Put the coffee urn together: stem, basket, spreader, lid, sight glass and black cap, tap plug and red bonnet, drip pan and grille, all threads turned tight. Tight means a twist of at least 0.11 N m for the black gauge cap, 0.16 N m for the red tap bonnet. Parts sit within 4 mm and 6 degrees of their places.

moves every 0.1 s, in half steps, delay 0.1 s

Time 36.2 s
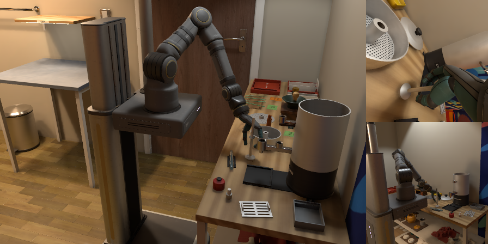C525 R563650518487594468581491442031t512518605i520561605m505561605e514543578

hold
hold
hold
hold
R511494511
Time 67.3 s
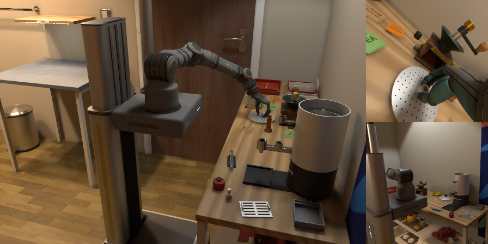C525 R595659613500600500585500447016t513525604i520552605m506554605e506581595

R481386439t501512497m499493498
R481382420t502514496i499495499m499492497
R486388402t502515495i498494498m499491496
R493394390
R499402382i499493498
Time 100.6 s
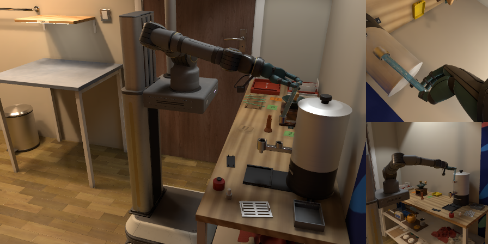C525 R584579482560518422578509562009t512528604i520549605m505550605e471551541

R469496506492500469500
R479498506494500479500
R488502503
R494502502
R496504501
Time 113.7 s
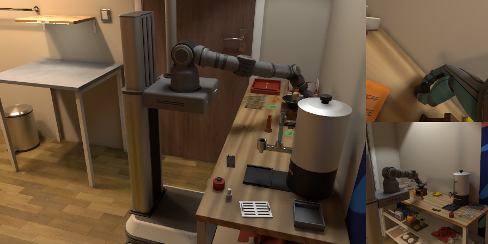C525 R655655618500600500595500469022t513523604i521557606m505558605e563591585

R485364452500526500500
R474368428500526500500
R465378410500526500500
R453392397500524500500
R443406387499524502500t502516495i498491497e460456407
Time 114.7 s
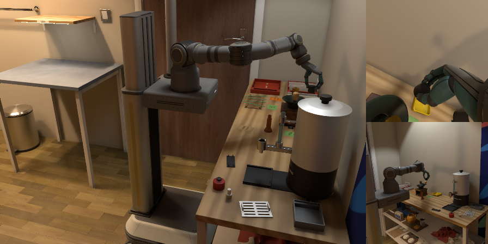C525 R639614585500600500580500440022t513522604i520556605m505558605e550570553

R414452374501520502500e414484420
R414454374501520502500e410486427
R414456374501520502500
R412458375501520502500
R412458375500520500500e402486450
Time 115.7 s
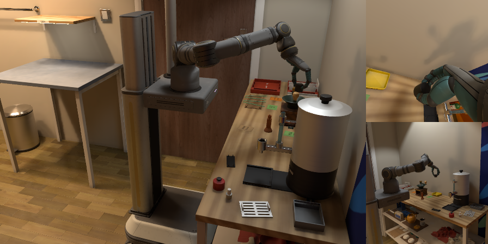C525 R609598540500600500563500422022t513522604i520556605m505558605e517566532

R414464372500522500500e414500488
R416466372500522500500t503517495e421502492
R417468369500522500500e431504496
R420470366500522500500e440500500
R424476365498522501500e451502501
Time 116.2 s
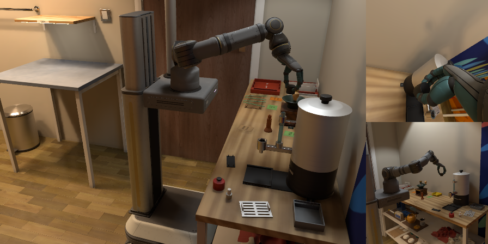C525 R592592515500600500551500414022t514522604i520557605m505557605e501565530

R432484363498524501500
R441494365498526501500
R457506379500526500500
R471514400500522500500
R484520434500516500500
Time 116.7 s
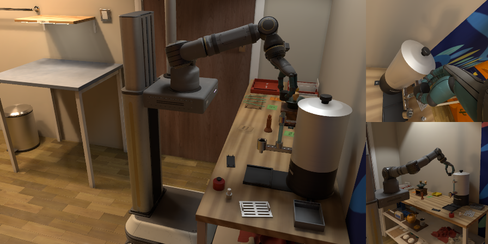C525 R579589488500600501536500407022t514522604i520557605m505557605e495565530

R494520464
R498518486498504501500
R501514496t500517495
hold
hold
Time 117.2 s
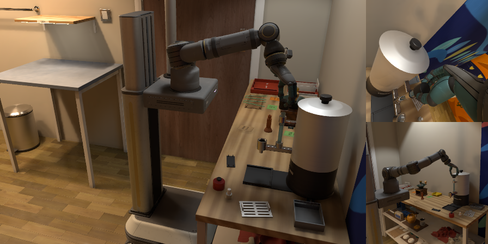C525 R578592481500600500531500405022t514522604i520557605m505557605e495566530

R501502502
hold
hold
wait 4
R502500501e504506499
Re504506499
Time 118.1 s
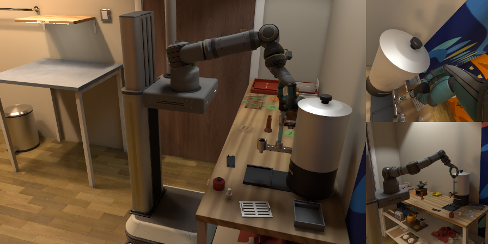C525 R578593482500600500531500405022t513522604i520556605m505557605e495567530

hold
hold
hold
R503508503
R503516505499500502500
R503524505
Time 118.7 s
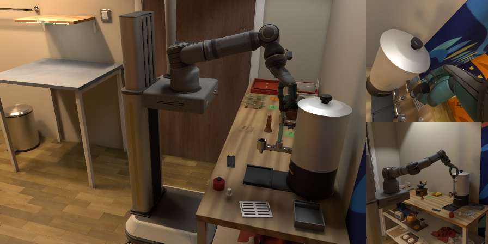C525 R578594482500600500531500405022t513522604i520556605m505557605e495567530

R503524503
R502524501
R502522499
R500522500
R500518500500506500500
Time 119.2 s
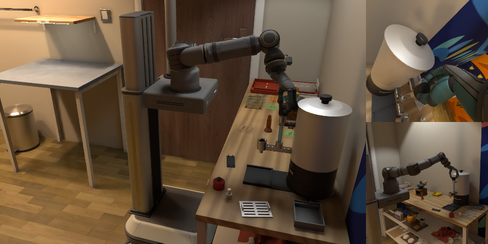C525 R579598482499600499531500405022t513522604i520556605m505557605e495569529

R500512500500534500500e520502499
R500508500500568500500e550490501
R500508500500594500500e577488502
R500506500500604500500e589488507
R500506500498582501500
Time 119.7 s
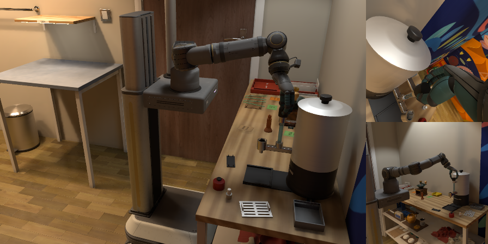C525 R579599482500600500493500400022t513522604i520556605m505557605e504567530

hold
hold
hold
hold
hold
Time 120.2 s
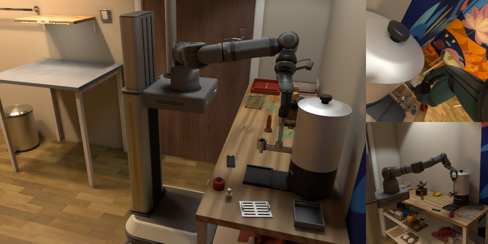C525 R579599482499600498471498404022t512522604i520556605m506558605e510567530

R497504497502502499500t502513497i499493498m500494498
R495504491t501504499i499498499m500498499
R494506487t500499500i500501500m500501500
R494508485
R500504484502500499500i500501500m500501500
R505506480m500501500
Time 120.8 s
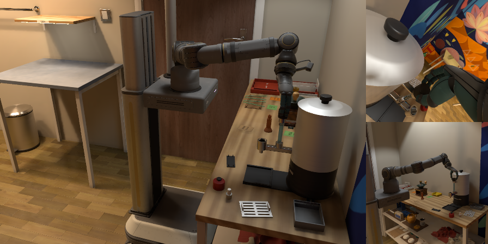C525 R578600481499600499471499404027t512518605i520557605m506558605e510567530

R508506475t500500499i500504500m500504500
R509506473i500504500
R507504471t502497499i500509500m500509500
R504502470t502502500i500505501m500505501
R500502471t502499500i500509500m500509500
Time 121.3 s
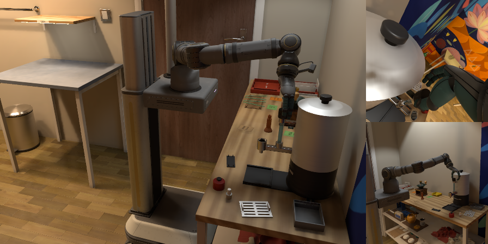C525 R579601477500600500471500404045t512507604i520564605m506565605e513567531

R496500470t501498500i500508500m500508500
R493500473t500499500m500506500
R492498477
R488498480t497503500
R486498485t496504500
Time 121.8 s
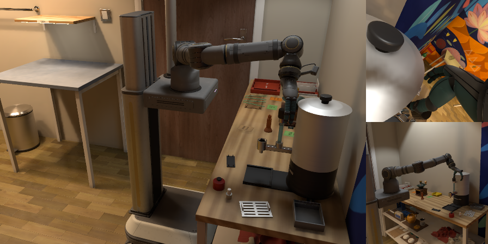C525 R579601472500600500471500404059t517502604i521573605m506573605e514567531

R482498488t494505500
R479498491t493505500
R478498494t491505500
R474498497t488504500
R476500502t486502500
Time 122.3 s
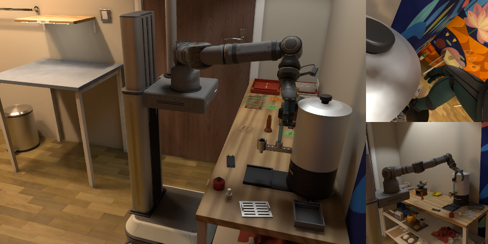C525 R577601470500600500470500405053t521507604i521573605m506573605e513567531

R477500508t484499500
R481500515t485495499
R486500518t490491499
R491500519t496490499
R495500518t500490500
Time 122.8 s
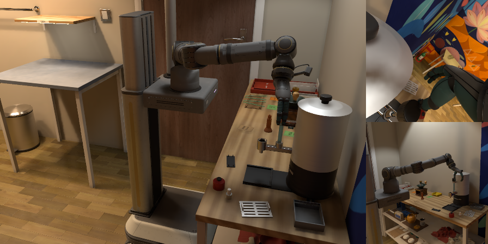C525 R573601471500600500470500405048t504512604i521573605m506573605e508567530

R499500519t504491500
R501500518t506494500
R505498517t507496500
R509498516t508498500e500506500
R510498514t508499500
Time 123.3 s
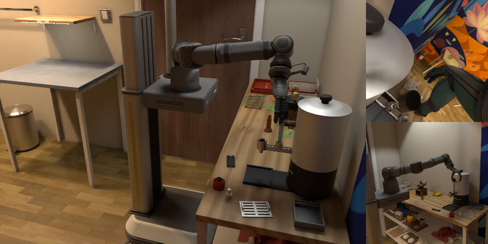C525 R572601475500600500471500404059t506502604i521573605m506573605e506567530

R514500513t507500500
R515500510t507502501
R519500507t506503501
R520500505t506503501
R521500501t505504501
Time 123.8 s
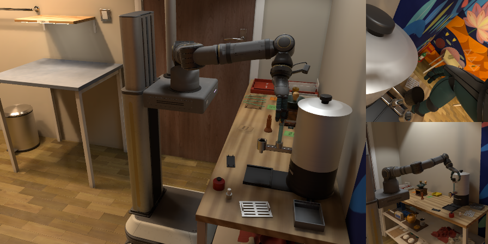C525 R574601477500600500471500404060t512501604i521573605m506573605e507567530

R520500497t505505501
R517500493t504505500
R516500490t503506500
R513500486
R510500485t500506500
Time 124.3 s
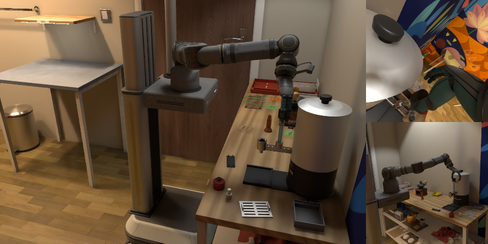C525 R578601477500600500471500404057t516503604i521573605m506573605e512567531

R508500483
R504498482t498506500
R501498481
R497498480t497505500
R493500481t496506500
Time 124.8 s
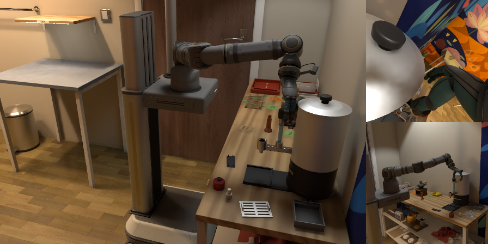C525 R580601474500600500471500404056t516504604i521573605m506573605e514567531

R490500484
R486500485t495505500
R480500489t494504500
R479500491t493502500
R478500496t491500500
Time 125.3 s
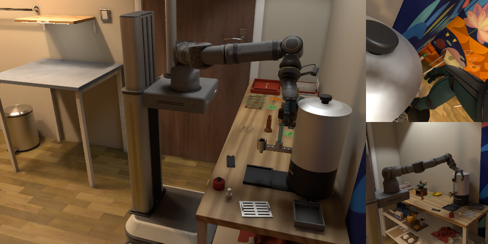C525 R578601471500600500470500405052t518509605i521573605m506573605e514567531

R478500502t490497500
R479500506t490494499
R482500511t491492499
R485500514t493490499
R490500517t496488499
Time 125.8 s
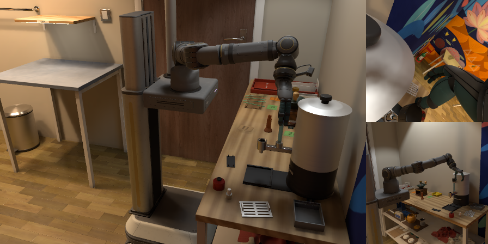C525 R574601470500600500470500405047t509513604i521573605m506573605e509567530

R493500521t499487499
R496500522t502487499
R500500523t505489499
R503500520t507491500
R505500519t508494500
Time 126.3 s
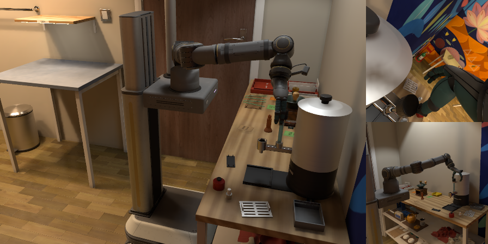C525 R572601473500600500471500404059t506502603i521573605m506573605e506567530

R509500518t508497500e500506500
R513500517t508500500e504510499
R514500515t507501501e508506500
R513500511t506503501
Rt506504501
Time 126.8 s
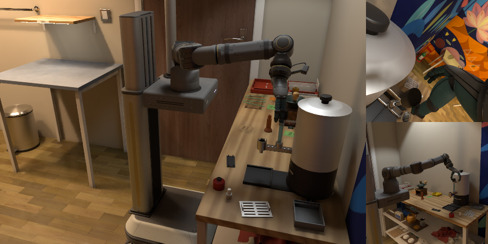C525 R573601476500600500471500404062t512499604i521573605m506573605e507568530

Rt505505501
Rt504506501
Rt504506501
Rt504507500
Rt504507500
R506500500t504508500
R513500501t503508500
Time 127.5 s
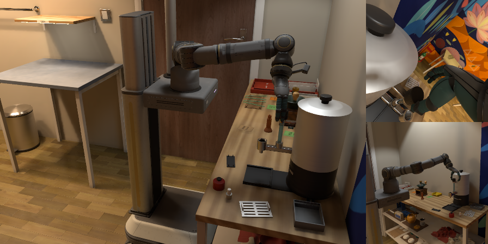C525 R574601477500600500471500404059t513501604i521573605m506573605e507567530

R516500500t503509500
R520500499
R519500495t505509501
R518500491
R515500488t504509501
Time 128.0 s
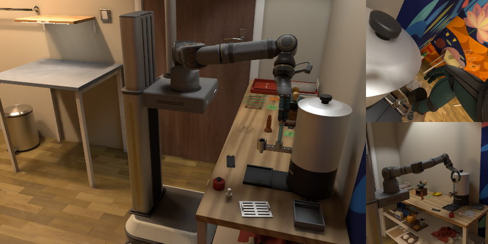C525 R577601477500600500471500404057t513503604i521573605m506573605e509567530

R513500486
R510500483t501509500
R505500482t499509500
R503500481t498508500
R499498482t497506500
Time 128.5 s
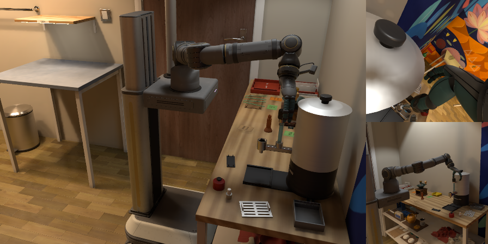C525 R579601475500600500471500404054t517507605i521573605m506573605e513567531

R495498481t496505499
R493498483t495504499
R490500484t494502499
R486500487t493500500
R483500490t493499500
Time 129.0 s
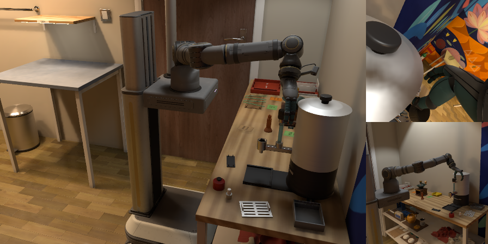C525 R579601472500600500471500404050t517510604i521573605m506573605e514567531

R479500493t492498500
R479500497t491496500
R480500501t490494499
R481500505t490492499
R482500511t490490499
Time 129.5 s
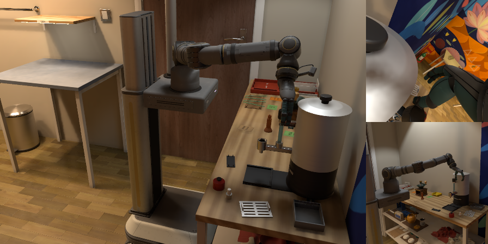C525 R575601470500600500470500405047t513513604i521573605m506573605e511567531

R485500514t493488499
R488500518t496487499
R493500521t500487499
R497500521t503489499
R500500523t506491500
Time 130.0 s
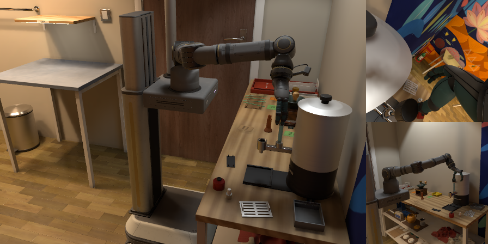C525 R572601471500600500470500404054t504506604i521573605m506573605e508567530

R501500520t507493500
R505500519t508496500
R509500518t508498500e500506500
R513500517t508500501e506510498
R514500515t507502501e508506500
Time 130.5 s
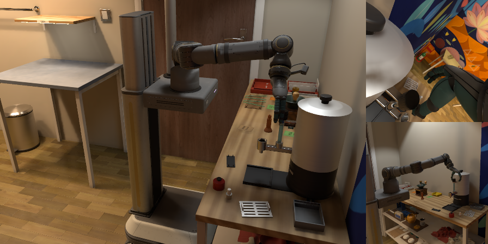C525 R573601475500600500471500404062t510498603i521573605m506573605e506567530

R518500512t506504501
R519500509t505505500
R520500505t505506500
R521500501t504506500
R520500497t504506500
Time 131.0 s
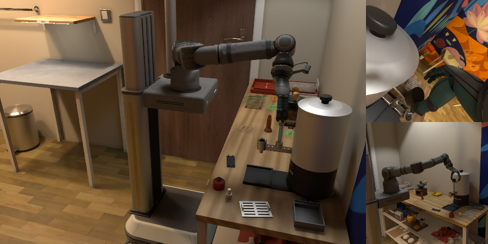C525 R575601477500600500471500404060t513501604i521573605m506573605e508567530

R519500493t503506500
R516498490t502506500
R516498490499498498500t502507501
R526500495499488498500t501507501
R532500504500474500500t498504501i499498500m500497500
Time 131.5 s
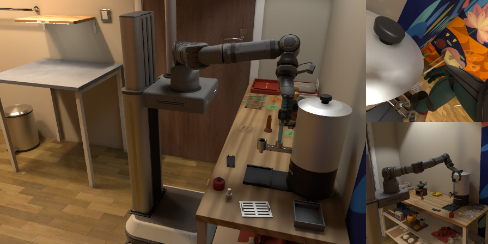C525 R579601476500600500471500404057t516504604i521573605m506573605e512567531

R527500517500462500500t497507500i499497500
R514500527500456500500t498512499i499493500m499494499
R498500532500454500500t500520497i499489499m499491498
R485500529500454500500t499500500i500496500m500496500e433512491
R479500522500454500500t499499500i501499500
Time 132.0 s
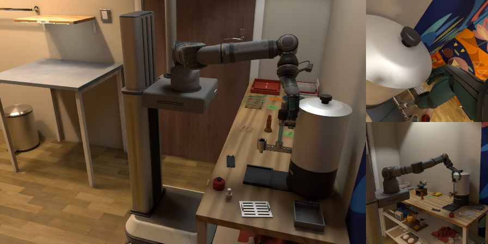C525 R582601480500600500495500400031t514521604i519564605m505565604e506567530

R477498514500456500500t498492501m500500501
R481500507500468500500t499497500
hold
hold
Rt500503500i500498500m500498500
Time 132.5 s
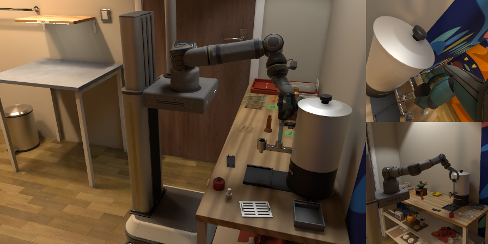C525 R578601482500600500518500402038t513514604i520565605m505565605e497569529

Rt500505500i500496500m500496500
Ri500496500m500496500
Rt500504500i500496500m500496500
Rt500504500i500496500m500496500
Ri500496500m500496500
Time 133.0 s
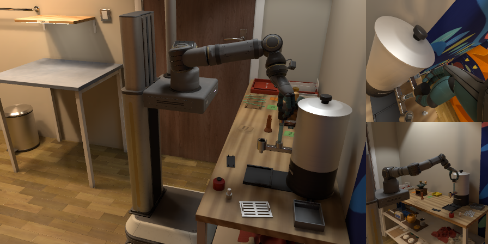C525 R578601482500600500518500402028t513519604i520560605m505560605e497569529

Rt500504500i500496500m500496500
Rt500500499i500501500m501500500
Rt501509498i499497499m500496499
Rt501518495i499492498m500492497
R501498502500506500500t502523492i498489497m499488495
R502500499502542499500
R502500499502584499500t502522493i498489497m500488496e574488505
R502500499500618500500e609478512
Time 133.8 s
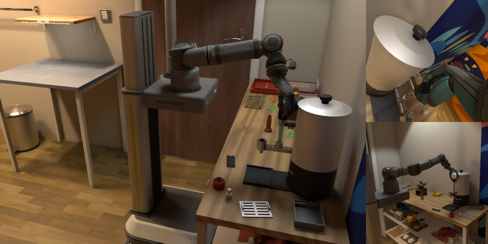C525 R578601482500600500510500400022t512523604i520557605m505558605e501568529

R501502502501636502500t503522492e632458529
R499502502499640502500t505523492e645448546
R499500502499636502500e653460562
R499496502498606501500t509522492m499487495
R499496502498566499500
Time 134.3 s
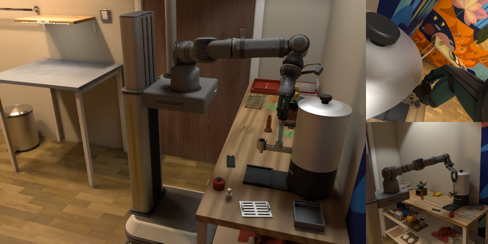C525 R579602482499600501438501422021t506523603i521556605m506558605e521562535

R501496502498532499500t514522493i498489497
R499496502
Rt516522493
hold
Rt512519494i497490497m499489496
